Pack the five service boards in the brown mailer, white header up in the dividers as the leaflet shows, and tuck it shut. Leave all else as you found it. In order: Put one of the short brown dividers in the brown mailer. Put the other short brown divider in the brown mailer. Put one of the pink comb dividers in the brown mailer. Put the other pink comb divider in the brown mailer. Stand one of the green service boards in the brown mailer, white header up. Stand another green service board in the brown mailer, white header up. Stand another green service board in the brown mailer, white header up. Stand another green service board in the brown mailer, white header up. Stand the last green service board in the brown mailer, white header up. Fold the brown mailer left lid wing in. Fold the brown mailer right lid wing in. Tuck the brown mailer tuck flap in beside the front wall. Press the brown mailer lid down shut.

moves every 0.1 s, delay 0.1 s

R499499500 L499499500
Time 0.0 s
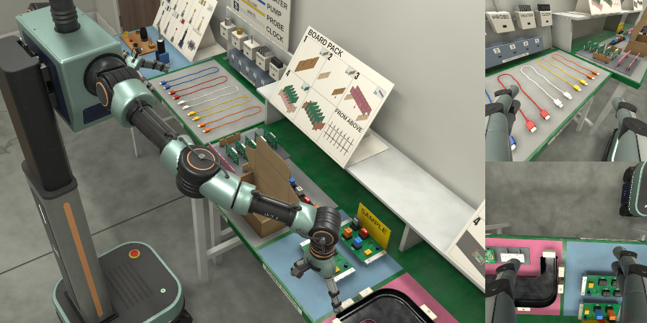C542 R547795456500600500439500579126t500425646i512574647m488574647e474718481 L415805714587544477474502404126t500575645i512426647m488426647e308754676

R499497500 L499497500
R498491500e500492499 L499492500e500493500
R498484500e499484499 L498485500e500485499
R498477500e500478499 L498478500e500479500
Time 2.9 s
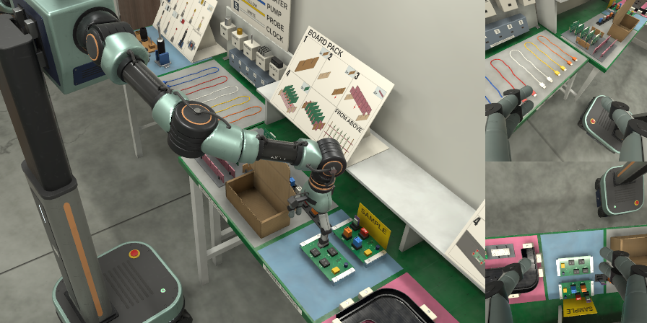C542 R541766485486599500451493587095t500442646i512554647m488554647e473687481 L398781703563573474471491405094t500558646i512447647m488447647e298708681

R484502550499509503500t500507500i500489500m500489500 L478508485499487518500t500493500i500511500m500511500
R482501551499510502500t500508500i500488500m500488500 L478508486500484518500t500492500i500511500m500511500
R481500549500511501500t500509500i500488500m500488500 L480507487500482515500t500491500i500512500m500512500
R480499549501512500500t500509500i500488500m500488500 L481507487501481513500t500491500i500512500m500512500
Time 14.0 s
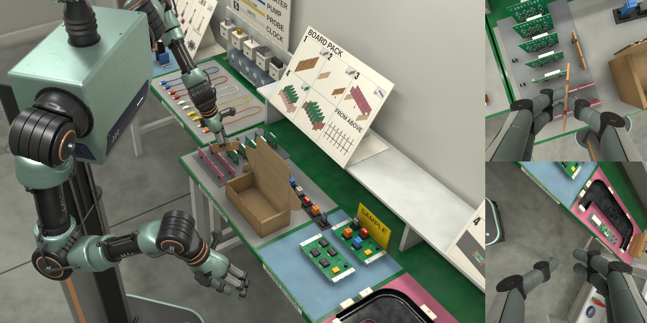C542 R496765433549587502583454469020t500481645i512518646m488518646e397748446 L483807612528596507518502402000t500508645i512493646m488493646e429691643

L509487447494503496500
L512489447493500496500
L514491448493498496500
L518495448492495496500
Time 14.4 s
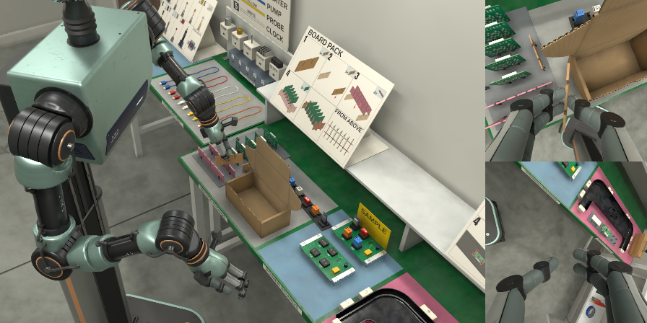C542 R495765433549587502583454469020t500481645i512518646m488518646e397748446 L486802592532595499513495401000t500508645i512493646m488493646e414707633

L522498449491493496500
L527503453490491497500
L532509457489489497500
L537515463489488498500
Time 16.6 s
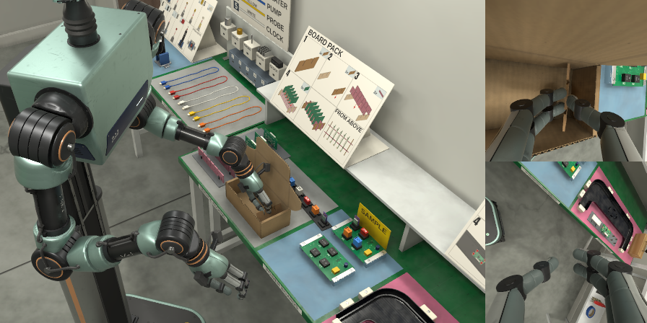C542 R495765433549587502583454469020t500481645i512518646m488518646e397748446 L519821549544588481549458423000t500508645i512493646m488493646e420745581

L500503499501499501500t500495498i500505498m500505498
L500504499t500496498i500504498m500504498
L500504499501499501500t500497499
L500503499i500503499
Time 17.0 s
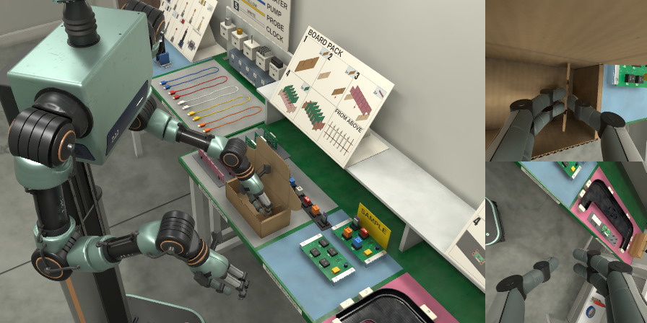C542 R495765433549587502583454469020t500481645i512518646m488518646e397748446 L519823549544588482550460423000t500508645i512492646m488492646e421746579

L499503499t500497499m500503499
L499503500t500497499
L499504500i500503499
L499507500
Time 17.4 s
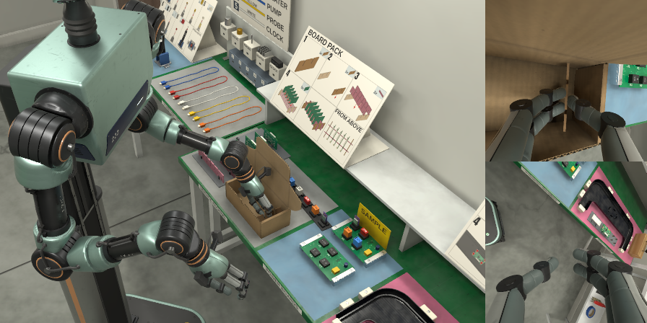C542 R495765433549587502583454469020t500481645i512518646m488518646e397748446 L519825549543589483551461423000t500509645i512492646m488492646e422746578

L499508500
L499506500t500498499
L499504500
L499502500
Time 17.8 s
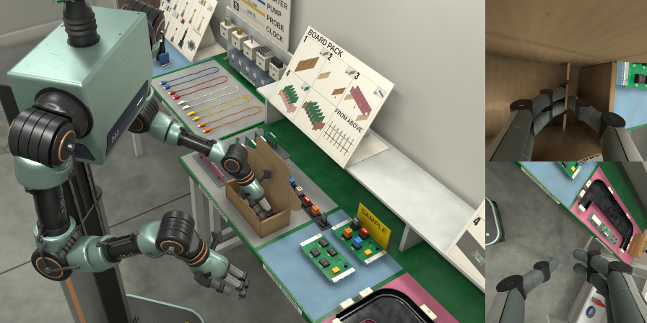C542 R495765433549587502583454469020t500481645i512518646m488518646e397748446 L519828549543589483551461423000t500509645i512492647m488492646e423747577

L499501501i500502499
hold
hold
hold
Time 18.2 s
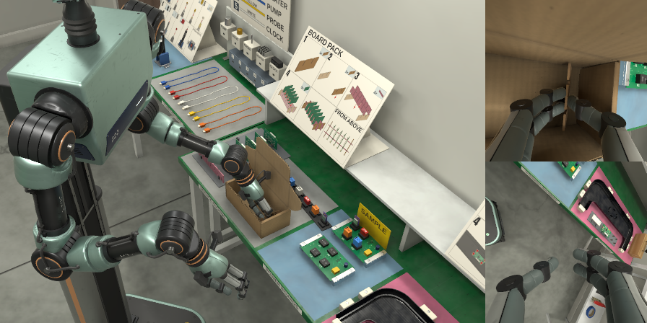C542 R495765433549587502583454469020t500481645i512518646m488518646e397748446 L519829549543589483551461423000t500509645i512492646m488492646e423747577

Lt500502500i500498500m500499500
hold
hold
Lt500502500m500498500
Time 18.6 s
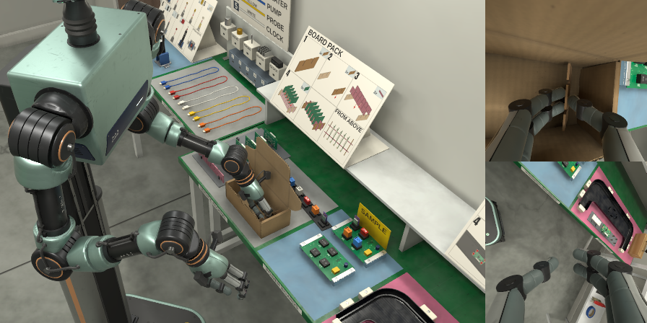C542 R495765433549587502583454469020t500481645i512518646m488518646e396748446 L519829549543589483551461423003t500511645i512491646m488491647e423747577

Lm500499500
hold
Lt500502500
hold
Lt500502500
Lt500502500
Lt500502500
Lt500503500
L499499500500501499500
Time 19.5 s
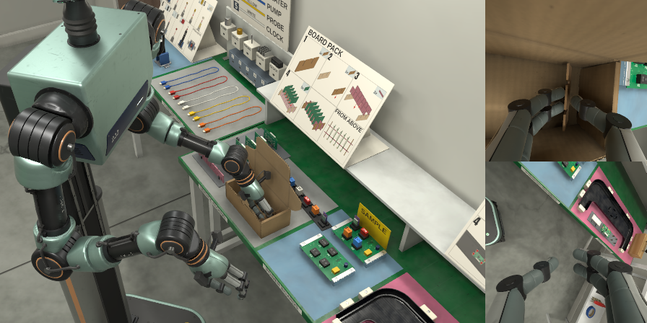C542 R495765433549587502583454469020t500481645i512518646m488518646e397748446 L519829549543589483551461423007t500515645i512490646m488490647e423747577

L500499499498505494500
L500498498495510490500
L499498498494511489500
L500498499494511489500
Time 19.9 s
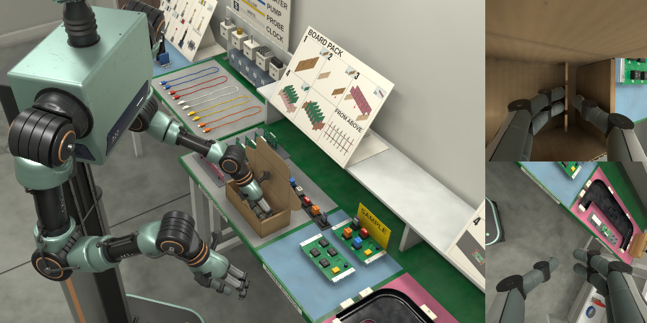C542 R495765433549587502583454469020t500481645i512518646m488518646e397748446 L520828548548585477542455421010t500517645i512490646m488490647e421746579

L501498499496507492500
L501499499498504495500
L500499498
L500499498
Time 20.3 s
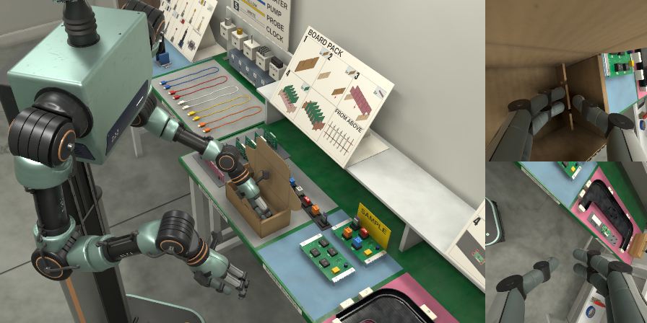C542 R495765433549587502583454469020t500481645i512518646m488518646e397748446 L520828547554577466527446420010t500518645i512490646m488490647e420745583

hold
hold
hold
hold
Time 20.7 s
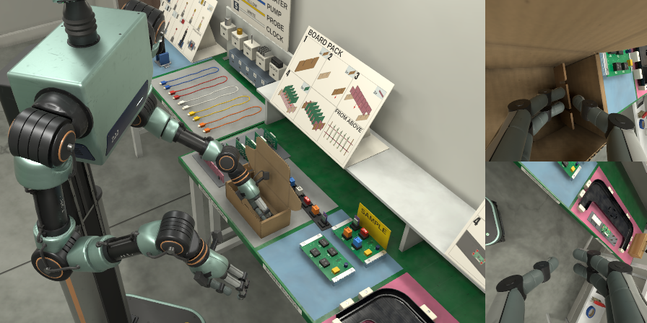C542 R495765433549587502583454469020t500481645i512518646m488518646e397748446 L521828546554577466527446420010t500518645i512490646m488490647e421745583

L499499501
hold
hold
hold
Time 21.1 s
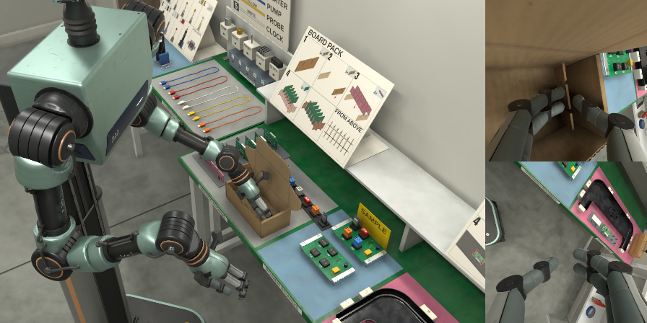C542 R495765433549587502583454469020t500481645i512518646m488518646e397748446 L521828547554577466527446420010t500518645i512490646m488490647e421745583

L499499499
hold
L500499498
hold
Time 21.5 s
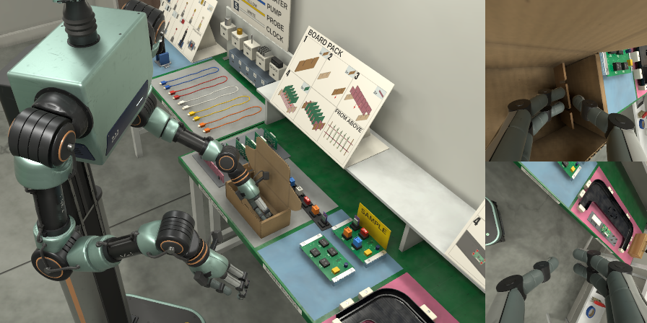C542 R495765433549587502583454469020t500481645i512518646m488518646e397748446 L520828546554577466527446420010t500518645i512490646m488490647e420745583

hold
L500499500
hold
hold
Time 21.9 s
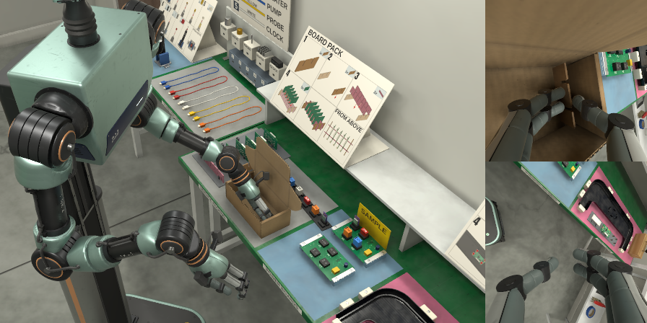C542 R495765433549587502583454469020t500481645i512518646m488518646e397748446 L521828546554577466527446420010t500517645i512490646m488490647e421745582

hold
hold
hold
Lt500500501
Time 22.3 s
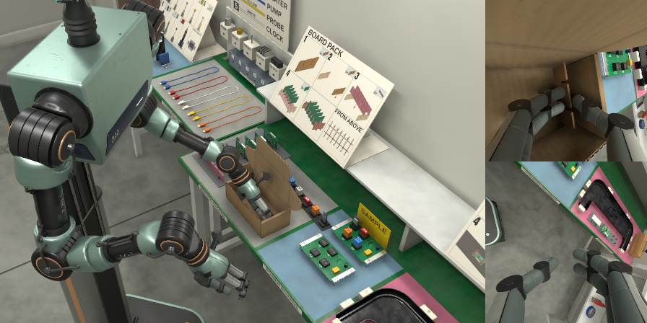C542 R495765433549587502583454469020t500481645i512518646m488518646e397748446 L521828546554577466527446420010t500517645i512490646m488490647e421745582

hold
hold
L499500500
hold
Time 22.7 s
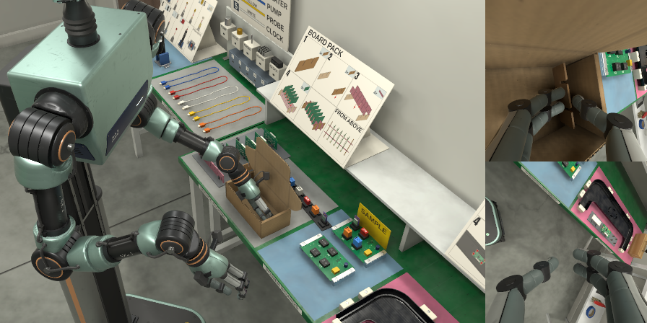C542 R495765433549587502583454469020t500481645i512518646m488518646e397748446 L521828546554577466527446420009t500517646i512490646m488490647e421745582

L499497500
L498487502t500501499
L495478505
L489475509501500502500
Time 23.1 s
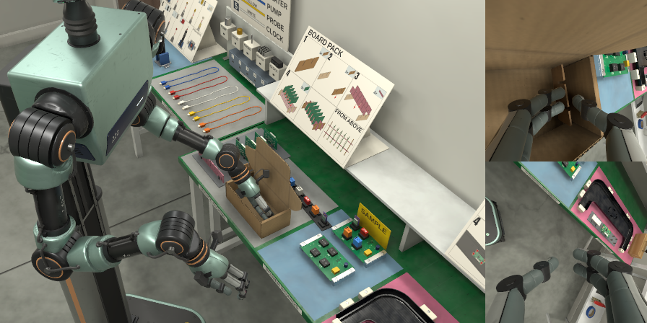C542 R496765433549587502583454469020t500481645i512518646m488518646e397748446 L521824547554577466527446420010t500517646i512490646m488490647e420745583

L483475514501500504500
L474475520502500506500
L466475525502499508500t500499500
L463474528503499510500
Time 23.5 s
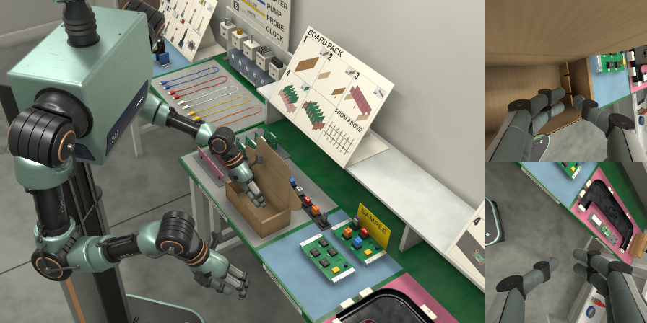C542 R495765433549587502583454469020t500481645i512518646m488518646e397748446 L514815552550580468530449419011t500518645i512490646m488490647e413741592

L463475529504499511500
L466478532504499511500
L469480536504499512500
L477485537504500512500
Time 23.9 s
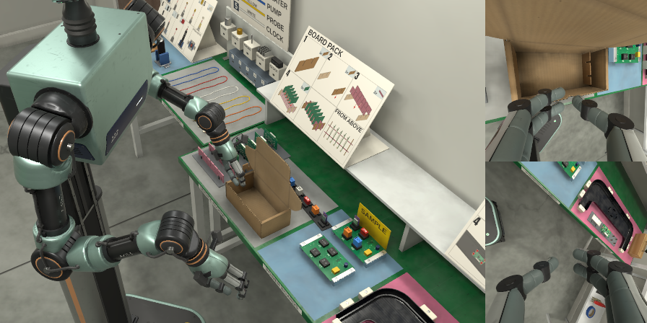C542 R495765433549587502583454469020t500481645i512518646m488518646e396748446 L496804567536590474539460417010t500517645i512490646m488490647e409727614

L482488538504500512500
L488492538503499511500
L492495540504499511500
L496498542504499511500
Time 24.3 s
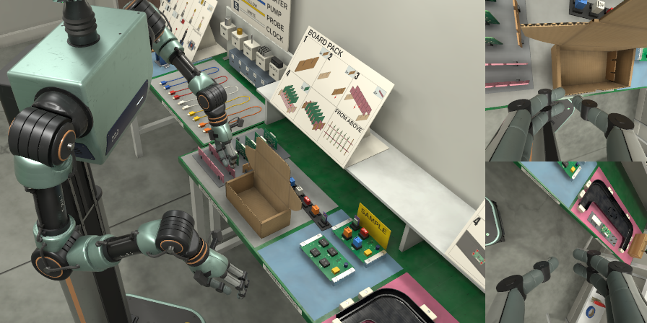C542 R495765433549587502583454469020t500481645i512518646m488518646e396748446 L489800582522595478545470416010t500517645i512490646m488490647e424704637

L500500546504499512500
L504502550505500512500
L511506552505499512500
L514508548505499512500
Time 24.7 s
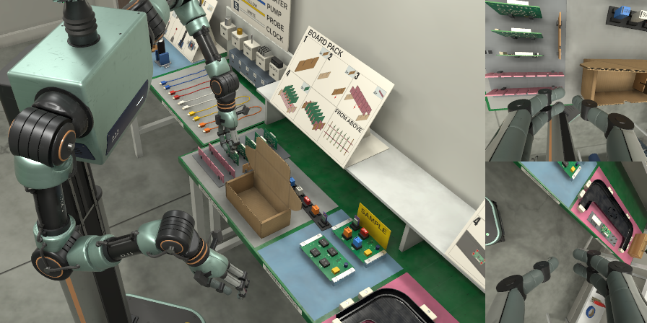C542 R496765433549587502583454469020t500481645i512518646m488518646e396748446 L490801604504599486550486415010t500517645i512490646m488490647e450681644

L514511534503499510500
L515513518502500507500
L518515510502500507500
L522517503503500507500
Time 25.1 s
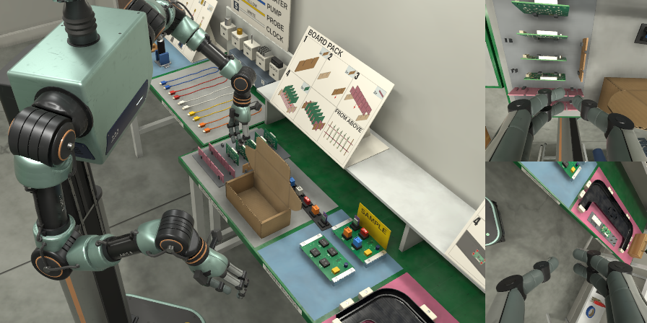C542 R495764433549587502583454469020t500481645i512518646m488518646e396748446 L497807618490599489553496415010t500517645i512490646m488490647e440699640

L527521494504500506500
L527523488504499506500
L521523488503499505500
L513518491502500503500
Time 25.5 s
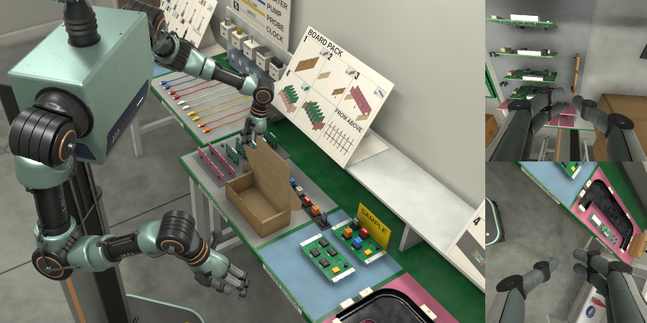C542 R496765433549587502583454469020t500481645i512518646m488518646e396748446 L507816616480598492554504416010t500517645i512490646m488490647e445724623

L505510496
hold
hold
hold
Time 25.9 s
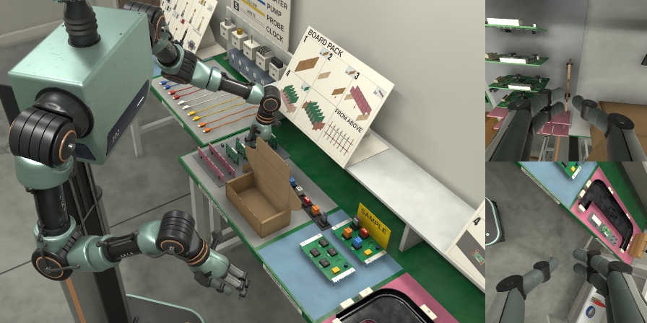C542 R495765433549587502583454469020t500481645i512518646m488518646e396748446 L510820614479597494553506416010t500517645i512490646m488490647e450730615

hold
hold
L499498498
L499498498
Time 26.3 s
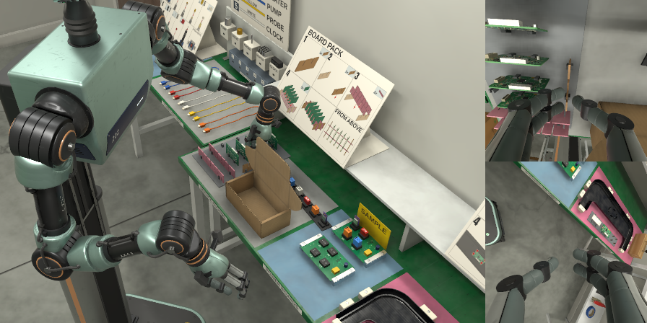C542 R496765433549587502583454469020t500481645i512518646m488518646e396748446 L510820614479598494553506416010t500517645i512490646m488490647e450730615

hold
hold
hold
L499505500t500498500i500496500m500496500
L499511500
